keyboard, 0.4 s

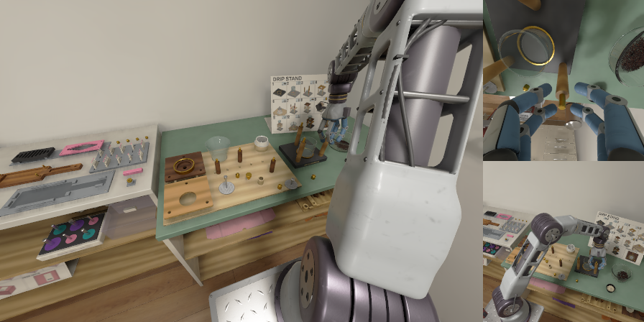R 377 391 560, 12 97 -23, 88 0 47, 34, tips 18 -25 146, 18 25 146, -18 19 145, -18 -19 145. Head -18 43. Camera 1313, 0 68 74, 100 0 0

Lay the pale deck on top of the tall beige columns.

> z36 thumb 0 -29 2 index 0 30 2 middle 0 32 2 ring 0 -32 2
